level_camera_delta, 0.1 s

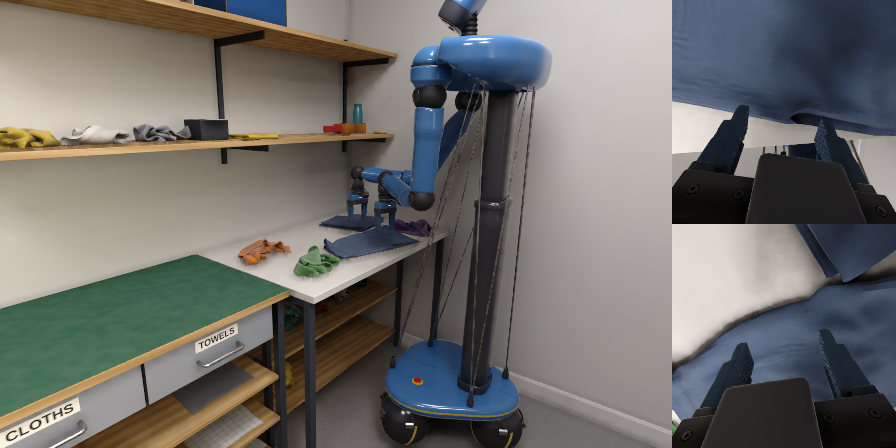R 110 481 1962, 0 100 0, 83 0 56, 70. L 226 484 1788, 0 100 -1, 83 0 56, 70. Base. Camera 1383, 0 25 97, 100 -1 0

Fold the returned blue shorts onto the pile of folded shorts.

R500509500 L500509500
